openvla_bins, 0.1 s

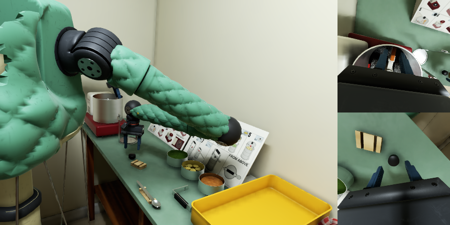R -193 181 1274, -7 96 27, -98 -11 14, 60. L -343 -113 1634, 22 87 44, 54 26 -80, 32. Base. Camera 1442, 7 -96 -27

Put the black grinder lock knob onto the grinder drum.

127 137 131 128 128 128 139 128 116 123 128 128 128 74 128 128 128
